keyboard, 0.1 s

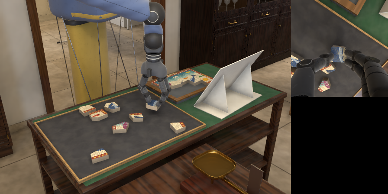R 24 632 1203, 0 100 0, 88 0 -47, 29, tips 0 -27 177, 15 23 179, -15 26 179. Camera 710, -1 46 89, 100 2 0

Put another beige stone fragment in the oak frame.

> d5 r4 w8 q5 x15
